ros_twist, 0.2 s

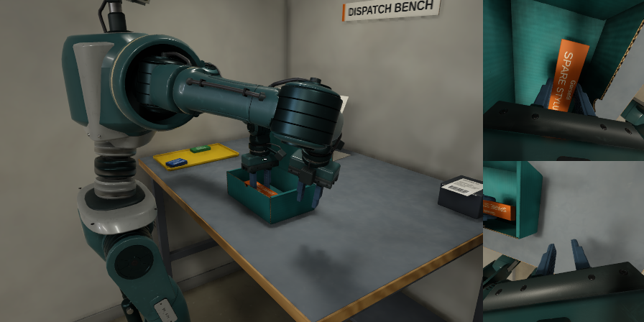R 383 -264 122, 7 27 -96, 45 -87 -21, 31. L 400 -11 54, 0 0 -100, -100 -2 0, 38. Base. Camera -159 -906 519, 46 83 -33, 87 -49 -3

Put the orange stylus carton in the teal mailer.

right_twist: {linear: {x: 0.000, y: 0.000, z: 0.000}, angular: {x: 0.00, y: 0.00, z: 0.00}}
right_gripper: {position: 0.031}
left_twist: {linear: {x: -0.001, y: -0.004, z: -0.112}, angular: {x: 0.00, y: 0.00, z: 0.00}}
left_gripper: {position: 0.028}
cmd_vel: {linear: {x: 0.000, y: 0.000}, angular: {z: 0.00}}
